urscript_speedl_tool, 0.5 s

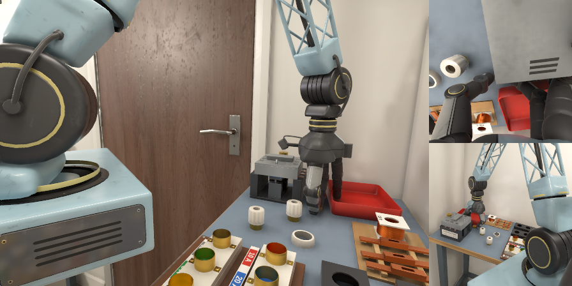R 255 240 554, 1 100 1, 59 -1 81, 27, tips 0 -26 176, 30 95 176, 0 24 178, -30 95 176. Camera 264, 0 17 99, 100 0 0

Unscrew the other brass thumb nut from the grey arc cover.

speedl(in_tool([0.000, 0.001, -0.026, 0.00, 0.00, 0.00]), a=5)
rq_move(205)
set_thumb([0.000, 0.000, 0.000])
set_index([0.000, 0.000, 0.000])
set_middle([0.000, 0.000, 0.000])
set_ring([0.000, 0.000, 0.000])
